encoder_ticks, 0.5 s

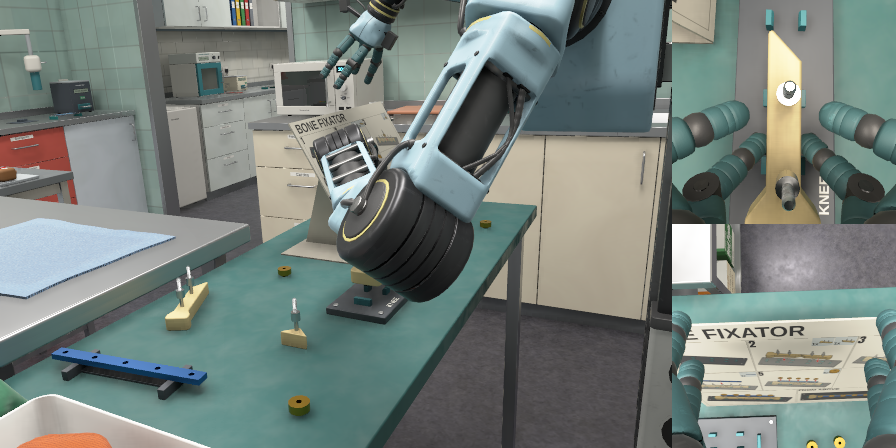R joints 105 65 -91 119 -107 78 -33, 530 -246 1190, 57 -1 -82, -2 -100 0, 112, tips 19 -66 131, 19 66 131, -19 66 131, -19 -66 131. L joints 15 42 -47 123 -121 69 -125, 334 32 925, 1 -58 -81, -100 -2 0, 36, tips 19 26 110, 19 -26 110, -19 -18 133, -19 18 133. Torso joints 800. Base. Camera -36 846 1239, 47 -84 -29, -88 -48 -5
3241,2789,1014,3406,826,2940,1676,112,19,-66,131,19,66,131,-19,66,131,-19,-66,131,2214,2520,1516,3448,670,2830,622,36,19,26,110,19,-26,110,-19,-18,133,-19,18,133,800,0,0,2048

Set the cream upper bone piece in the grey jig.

3241,2789,1014,3407,826,2940,1677,112,19,-66,131,19,66,131,-19,66,131,-19,-66,131,2224,2504,1494,3420,652,2841,617,36,19,25,110,19,-27,111,-19,-4,129,-19,4,129,800,0,0,2048
